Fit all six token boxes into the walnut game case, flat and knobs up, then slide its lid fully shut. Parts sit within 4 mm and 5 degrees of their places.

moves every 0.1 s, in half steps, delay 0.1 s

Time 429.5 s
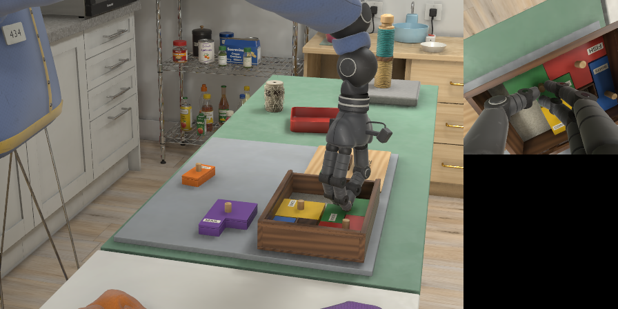C520 R560648587495599490430489429001t500487676i515515679m485506675e479520542

R499496503500492500500t500499500i500501500m500501500
R499492503t500498500i500502500m500503500
R499474503t500497500i500503500m500504500
R499452503t500496500i500504500m500505500
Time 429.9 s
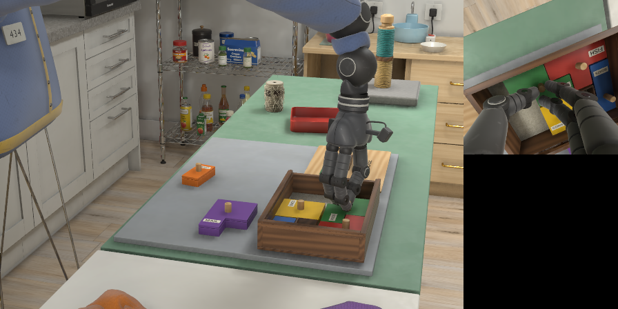C520 R560648587495599490433489426004t500486676i515517679m485507675e479519542

R497432503500502500500t500490500i500509499m500513501
R493424505500506500500t500491500i500507499m500513502
R481440513499518498500m500511502
R467466525500532496500t500497500i500501500m500506502
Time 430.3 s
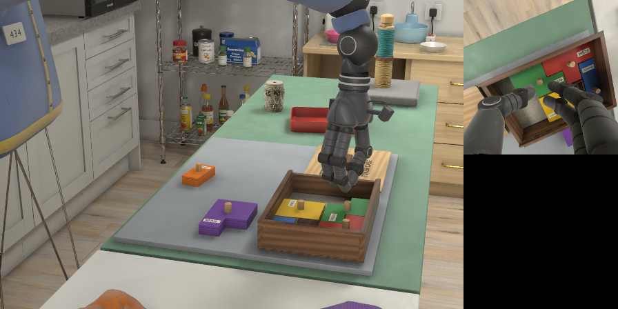C520 R560636587496599490432490428021t500477676i515524678m485518676e476512541

R452488537502548493500e486500473
R443494547503560490500m500502500e482484479
R436496551505566490500m500501500e482490475
R432496553505568492500m500501500e484508468
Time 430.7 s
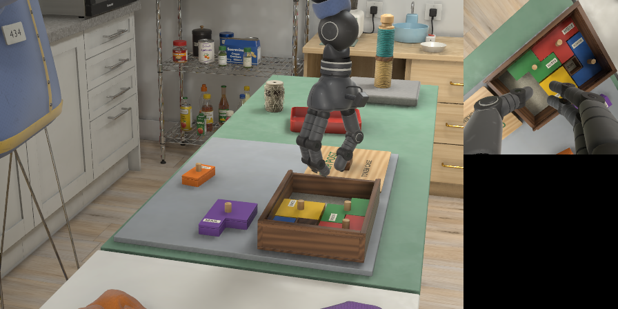C520 R551632594498600492412495453028t500474676i515525678m485523678e472509536

R433498550505566492500e487522464
R435498549506566493500e490526467
R436496551509568495500e491526469
R435498554511568494500e491518476
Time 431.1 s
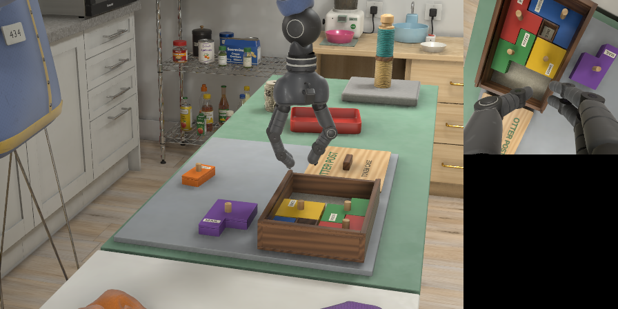C520 R537631604503600496400503500028t500474676i515525678m485524678e469511529

R435498554509568495500e490492489
R436496551509568497500e492490495
R436496551511568496500e493506488
R433500550512568498500e496518484
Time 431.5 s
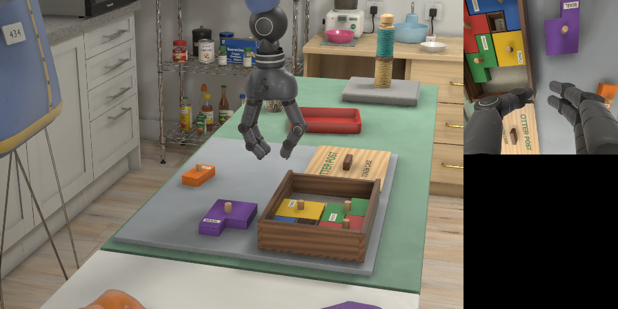C520 R524631615507600500412506547028t500474676i515525678m485524678e467510527

R435498549512568498500
R434498552513568500500
R436498551513566500500
R436498551515566499500e506518498
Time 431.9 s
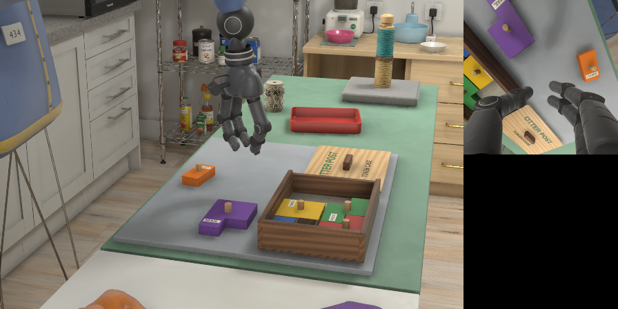C520 R510631625511599505446502584028t500474676i515525678m485524678e467513525

R434498552515568501500e507514502
R434498552516566503500e510516505
R435500549516564503500e512518510
R441504547516562503500e515520512
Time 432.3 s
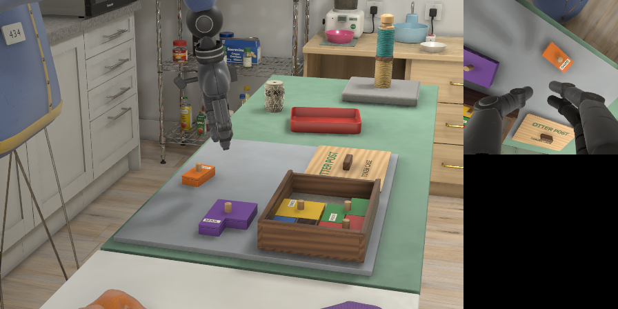C520 R499631635514599509485493599028t500474676i515525678m485524678e469516527

R452526539511550502500e521530516
R467546527510534503500e520542514
R481554513505516502500
R493546505
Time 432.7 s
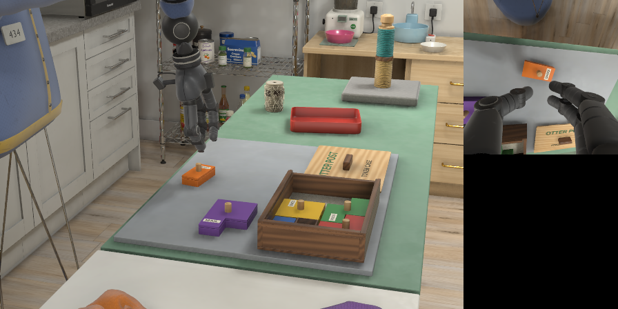C520 R487635643517598512525484596028t500474676i515525678m485524678e474521532

R497528503
hold
hold
hold
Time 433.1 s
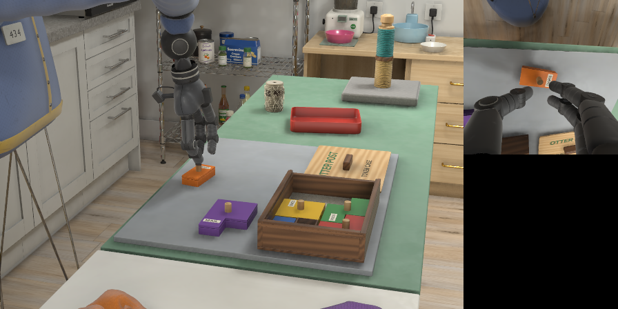C520 R486644644517598513529483594028t500474676i515525678m485524678e476526532

R498512501500502500500t500504500i500496500m500496500
R496526501500504500500i500495500m500495500
R497532503t500504500i500495500
R499528503t500504500i500495500m500495500
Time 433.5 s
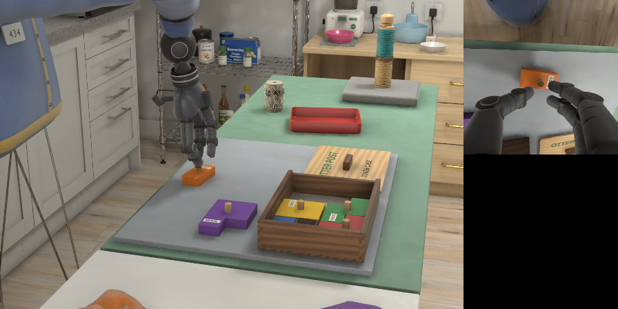C520 R486645644517598513530483594025t500476676i515523678m485523678e477528533

R499516503t500504500i500495500m500495500
Rt500504500i500495500m500495500
Rt500503501i500500499m500495500
Rt500504500i500500499m500495500
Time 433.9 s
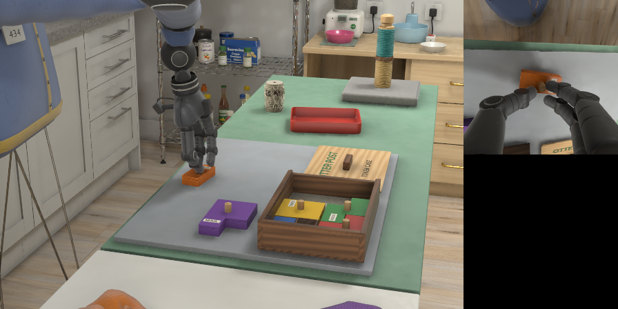C520 R486650644517598513531483594013t500482676i515518679m485516678e478531533

Rt500504500m500495500
Rt500504500m500495500
Rt500504501m500495500
Rt500504501
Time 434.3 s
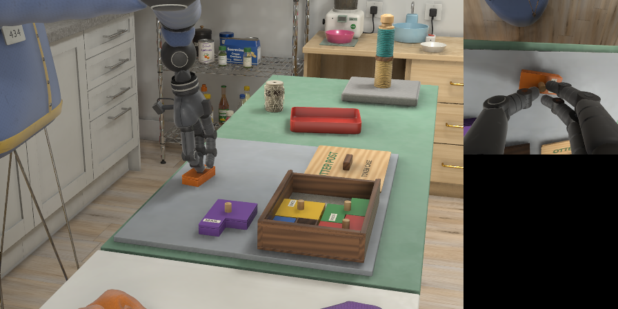C520 R486650644517598512531483594005t500487676i515518678m485510678e478532533

Rt500500499i500498499m500499499
Rt500502498i500495499m500498499
Rt500504497i500492498m500497498
Rt500506497i500494498m500497498
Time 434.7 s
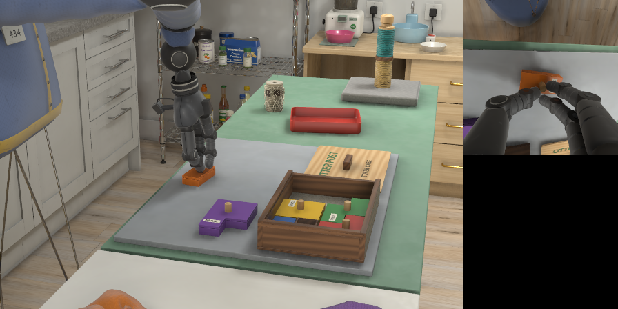C520 R486650644517598513531483594002t500488676i515518678m485507677e478532533

Ri500494498m500497498
R496494501m500498499
R499478503
R499458503e489468493
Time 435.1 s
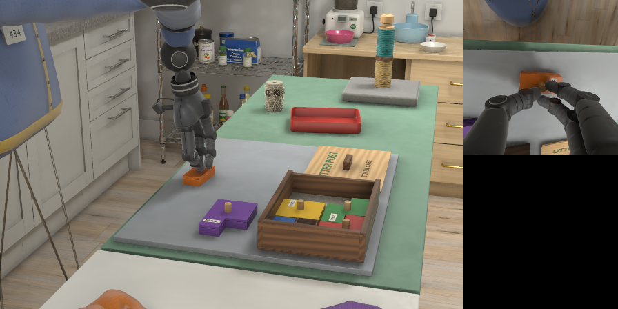C520 R486650644517598513531483594000t500489675i515517678m485504676e477532533

R499436503t500505498e483452489
R498424501e478446487
R509422497500506500500e476448486
R523432492500512500500e476454487
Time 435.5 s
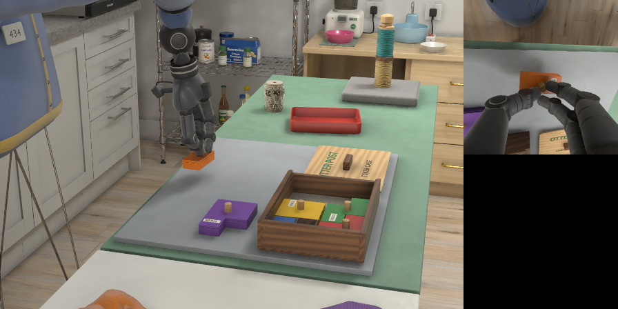C520 R486641644517598513530482594000t500489675i515517678m485504676e475522532

R547458478500526500500
R572482465500540500500
R593494453500550500500
R603498449500554500500e490482497
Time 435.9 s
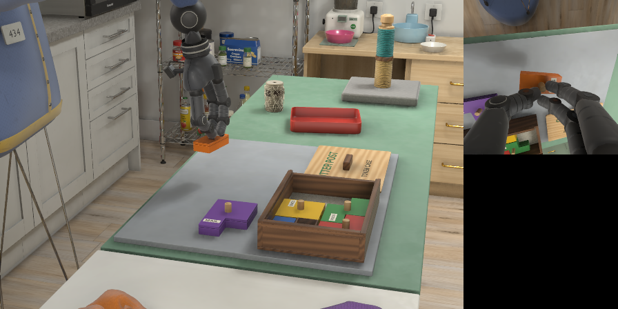C520 R496629639519598510547482586000t500489675i515517678m485504676e471516529

R608498447497558499500e494462513
R607496450497560499500e501474515
R607498450499560498500e509502512
R608498445499558498500e508488521
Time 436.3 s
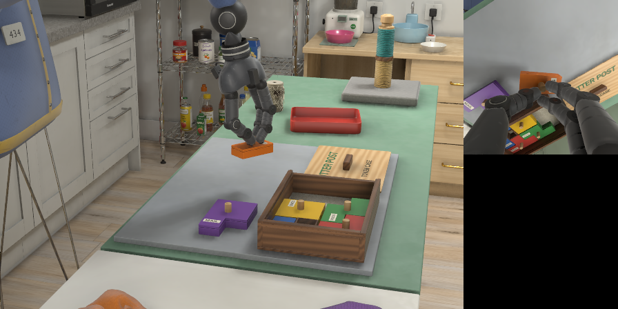C520 R518629628521598501578483560000t500489675i515517678m485504676e470511530

R610498445499558498500e511476534
R610496447499558496500e518490538
R609498449499560496500e526514537
R605498449497558499500e528524536
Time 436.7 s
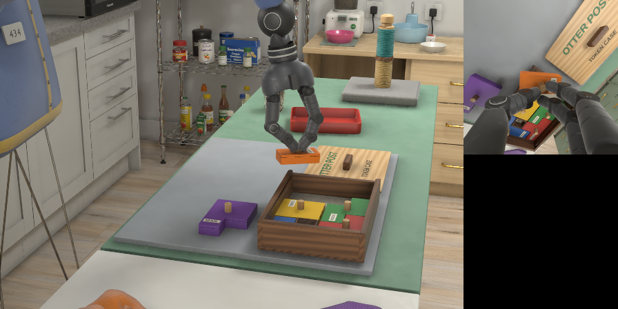C520 R542629616519598493596483523000t500489675i515517678m485504676e472509536

R592498455497550499500e528524536
R575500466499540496500e525522533
R549504478499526496500
R527510488499514496500
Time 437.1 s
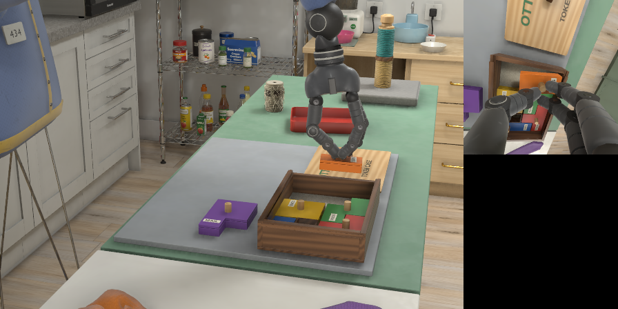C520 R561629606515598486598483486000t500489675i515517678m485504676e477512543

R509508497497506499500
R501504502497502499500
hold
hold
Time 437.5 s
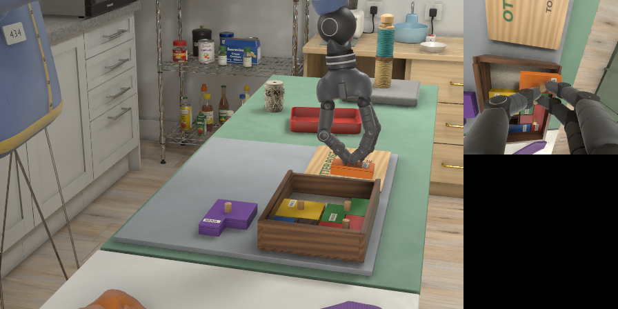C520 R565631604515598484596482480000t500489675i515517678m485504676e479514545

R497500503498500494500
R498506505497500492500
R498514505
R497520503
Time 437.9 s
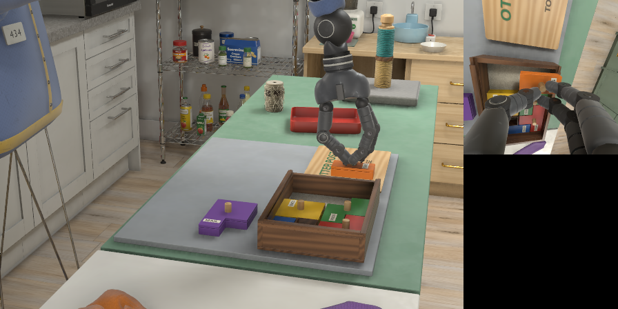C520 R565632604518597483596479480000t500489675i515517678m485504676e479515545

R499524503
R499524503
R500522504
R498518507
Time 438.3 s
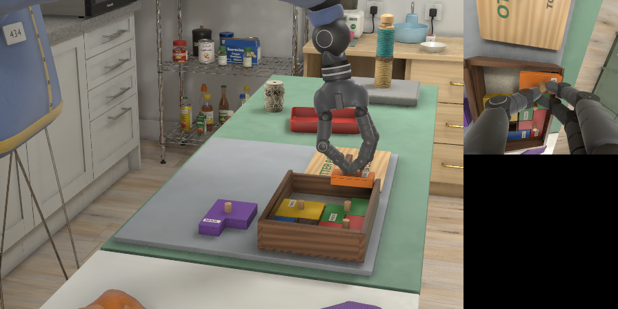C520 R565637604518597483596479480000t500489675i515517678m485504676e480518545

R498514505e507512506
R499512503e503508503
R499510503
R499514503
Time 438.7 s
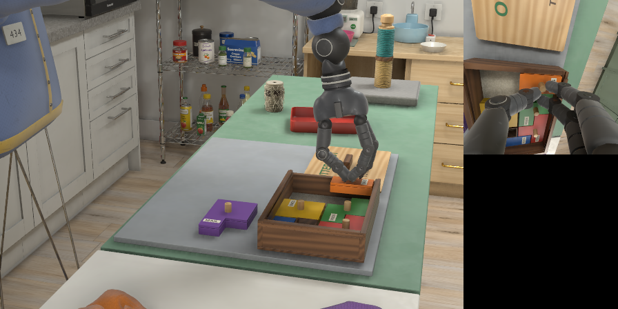C520 R565641605518597483596479480000t500489675i515517678m485504676e481520546

R499518503
R499520503
R499516503i500493498
R501510502
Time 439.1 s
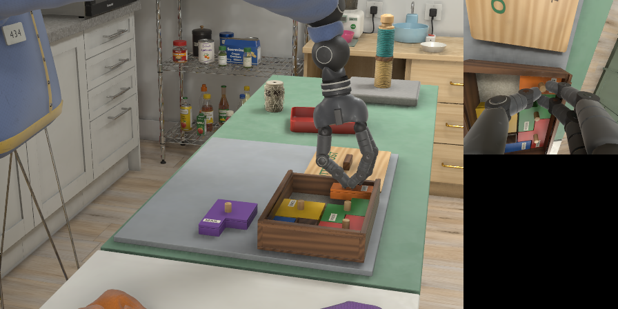C520 R565645605518597483596479480000t500489675i515517678m485504676e482523546

R501506502
R500502500
R500500500
R501500502
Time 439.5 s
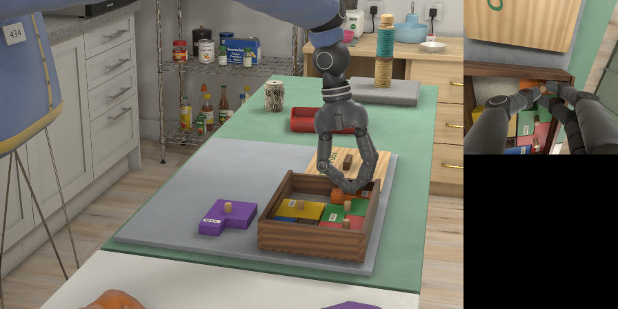C520 R566648605518597483596479480000t500489675i515517678m485504676e482524546

R499500503
hold
hold
R499498503500494500500t500502500i500496499
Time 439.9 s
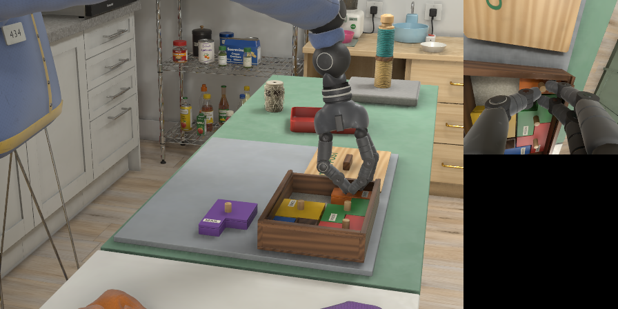C520 R566648605518597483596479480000t500489675i515517678m485504676e482524546

R499498503500490500500t500499500i500499500m500499500
R499498503499492498500t500498500i500502500m500502500
R499492503t500497500i500503500m500503500
R499474503t500496500i500504500m500505500e496484500
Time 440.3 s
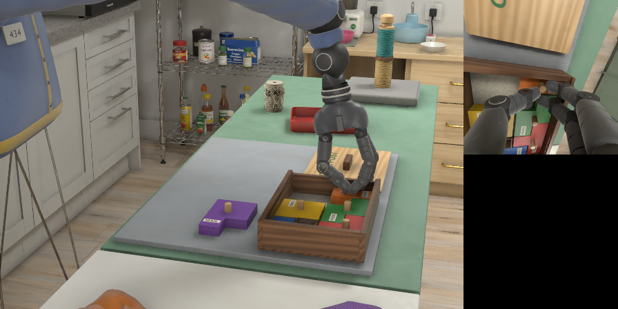C520 R566648605519597484596478485001t500488675i515519678m485505676e482524545

R499452503500500500500t500491500i500508500m500513501
R496430501t500489501m500516502
R489424498501496502500t500491501i500503500m500514502
R469440490501488502500i500499500e475464473
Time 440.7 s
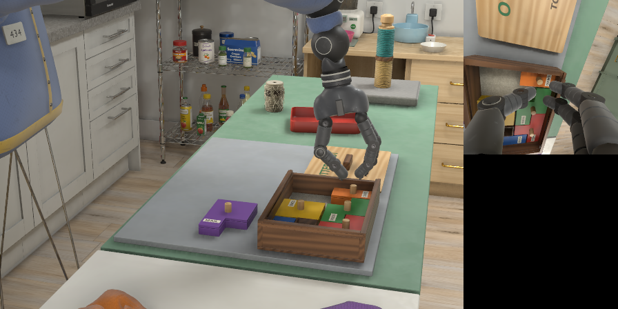C520 R566637605520597484596478485022t500478676i515526678m485518677e480519545

R441466485500476504500m500504501
R413486477500464504500t500499500i500499500
R391494470500454504500t500499500e441488409
R379496466501450504500m500501500e430488402
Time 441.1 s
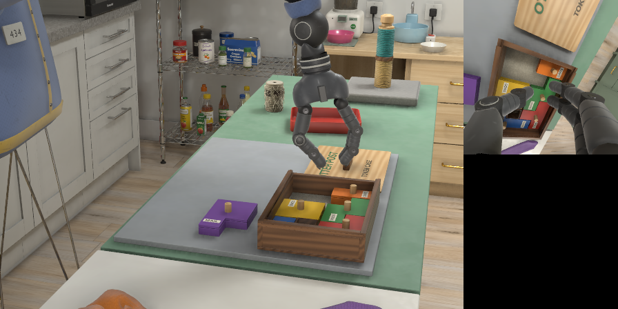C520 R552631600520597488598480505027t500475677i515525678m485524678e472512534

R372496466502448506500e423492400
R372498464500446504500e420498404
R374500463500446504500e416502405
R379500466499450503500e416508410
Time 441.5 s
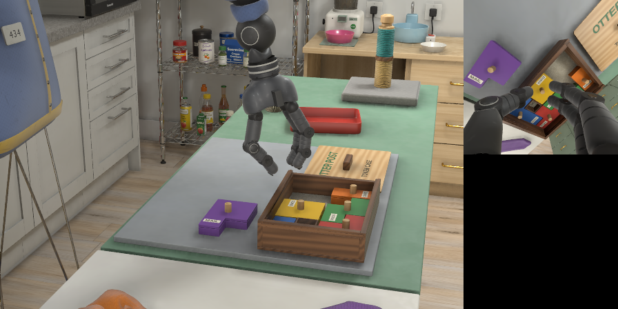C520 R529631594522597495591481537028t500474677i515525678m485524678e456509514

R385504470501452502500e416514416
R413524477501462502500
R439546484501474502500
R470556494499488503500
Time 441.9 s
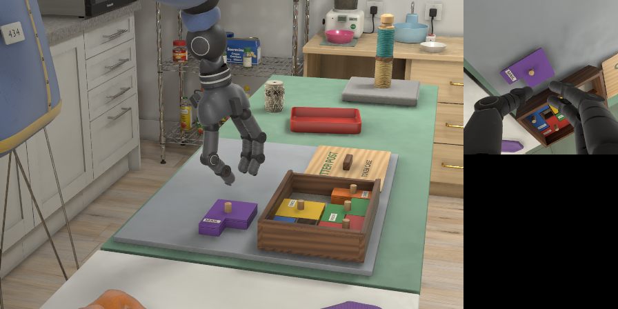C520 R505635587522597503572482567028t500474677i515525678m485524678e440511497

R489548500
R497528503
hold
hold
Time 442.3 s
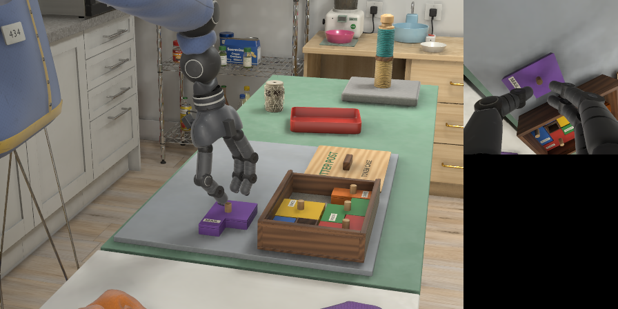C520 R502644586521598503570483569028t500474677i515525678m485524678e441517495

hold
R499512503t500504500i500495500m500496500e501508497
R499528503500498500500t500505500m500495500e503514497
R499532503t500505500i500495500m500495500
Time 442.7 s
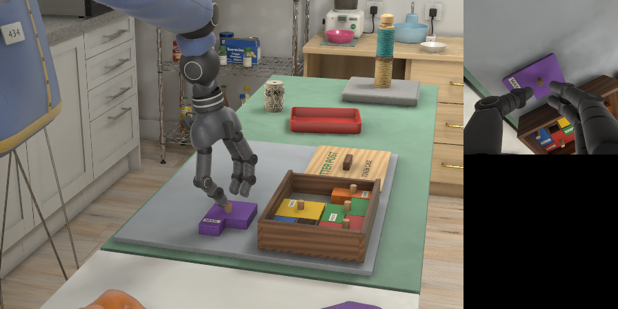C520 R502645586521598503570483569024t500476677i515523678m485523678e441518495

R499526503t500505500i500495500m500495500
R497514503t500505500i500495500m500495500
Rt500505500i500495500m500495500
R499500503t500504501i500499500m500495500
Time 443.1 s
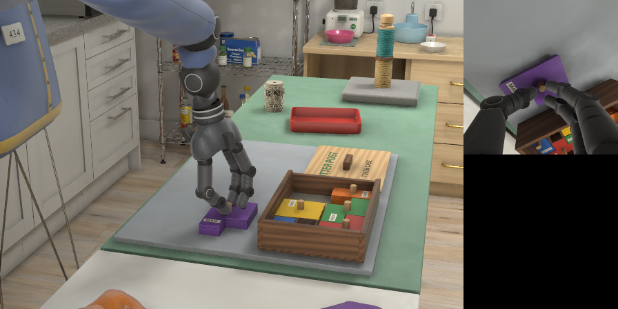C520 R502650586521598503570483570012t500483676i515518679m485517678e443521496

Rt500504500m500495500
Rt500504500m500495500
Rt500505500m500495500
Rt500499500i500497499m500499500
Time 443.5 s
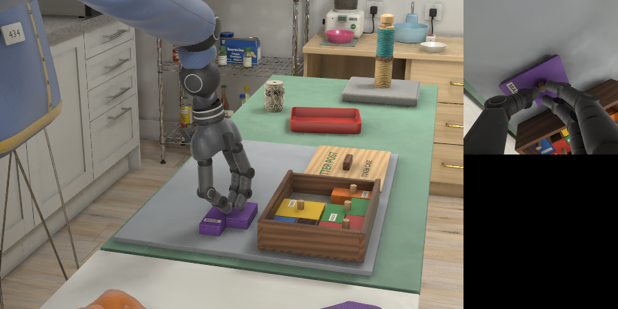C520 R502650586521598503570483570005t500488676i515518679m485511678e443521496

Rt500501499i500494498m500498499
Rt500504498i500491497m500497498
Rt500507497m500496497
Rm500497498
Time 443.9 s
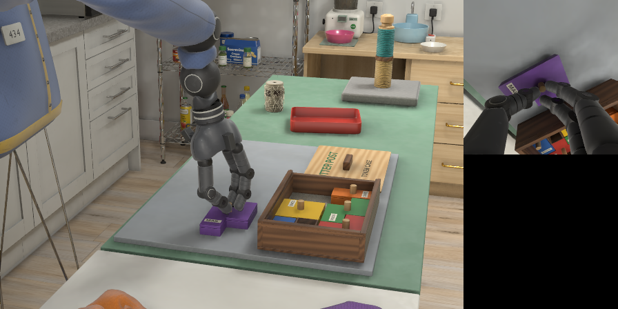C520 R502650586521598503570483570002t500488676i515517678m485508677e443521496

Rm500498499
R499498503i500492497
R499494503
R499478503
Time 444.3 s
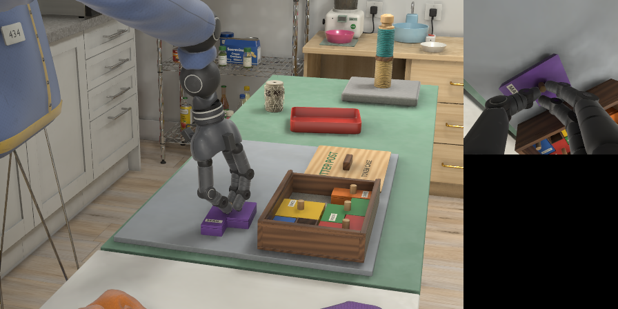C520 R502650586521598503570483570000t500489676i515517678m485506676e443521496

R499458503
R499436503
R499422503e475460494
R506422504500494500500e476458498
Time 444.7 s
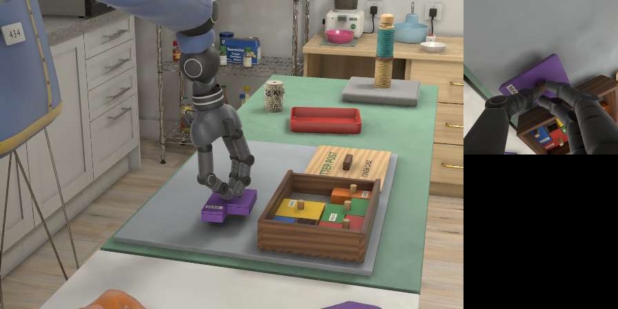C520 R502641586522598503570482570000t500489676i515517678m485505675e440517495

R516430509500484500500e481464501
R535456515500468500500e498486505
R555480522500450500500e512500510
R569494526500438500500e526508518
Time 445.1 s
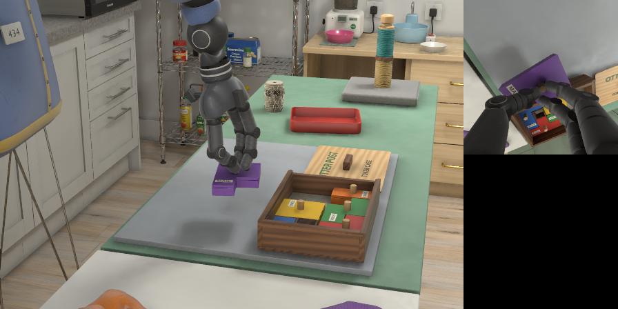C520 R507629588521598507557482580000t500489676i515517678m485505675e437509496

R572498529500434500500e532508524
R571496531500434500500e538506529
R571496531499432498500e543504535
R573496531501432497500e546500543
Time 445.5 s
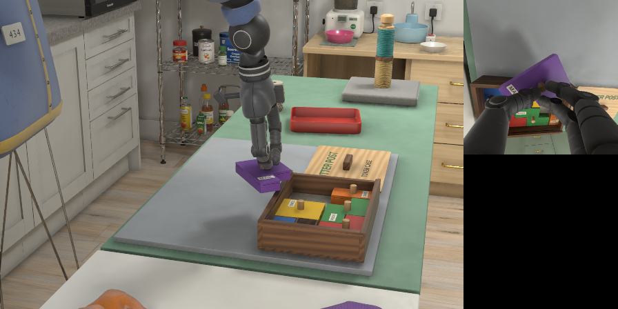C520 R523629594514598515513483598000t500489676i515517678m485505675e445510502

R572498529501432497500e548496550
R575496530499432498500
R575496530499432498500
R566498529500440500500
